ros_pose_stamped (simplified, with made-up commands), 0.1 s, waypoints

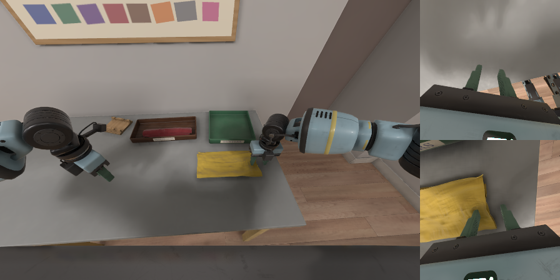R 516 -213 22, 0 1 -100, 4 -100 -1, 46. L 400 342 132, 0 0 -100, -46 -89 0, 36. Base. Head 0 49. Camera 184 0 548, 66 0 -75, 0 -100 0
right_pose: {position: {x: 0.5161, y: -0.2133, z: 0.0222}, orientation: {x: -1.000, y: -0.020, z: 0.001, w: 0.005}}
right_gripper: {position: 0.0463}
left_pose: {position: {x: 0.4001, y: 0.3419, z: 0.1322}, orientation: {x: -0.972, y: 0.237, z: 0.000, w: 0.002}}
left_gripper: {position: 0.0362}
base: {forward: 0.0000, left: 0.0000, turn_left: 0.000}
head: {pan: -0.001, tilt: 0.851}

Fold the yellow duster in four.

right_pose: {position: {x: 0.5138, y: -0.2133, z: 0.0378}, orientation: {x: -1.000, y: -0.018, z: 0.001, w: 0.005}}
left_pose: {position: {x: 0.4000, y: 0.3419, z: 0.1321}, orientation: {x: -0.970, y: 0.241, z: 0.001, w: -0.001}}
base: {forward: 0.0001, left: -0.0002, turn_left: 0.000}
head: {pan: 0.006, tilt: 0.837}
